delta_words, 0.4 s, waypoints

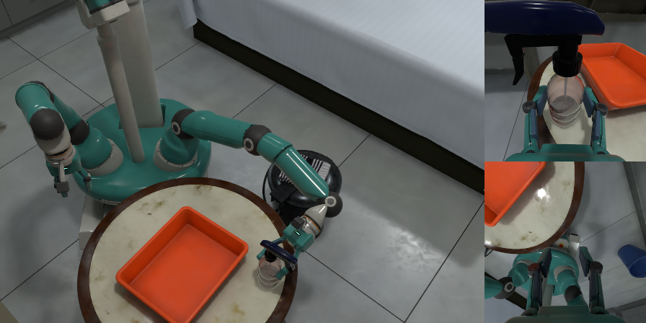R -431 959 731, 0 100 0, -96 0 -29, 50. L 77 1116 592, -71 31 -64, -67 0 74, 60. Camera 1682, 0 76 65, 100 0 0

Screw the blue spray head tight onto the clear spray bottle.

R left 1 tipaway 0 L up 33 near 1 close 10
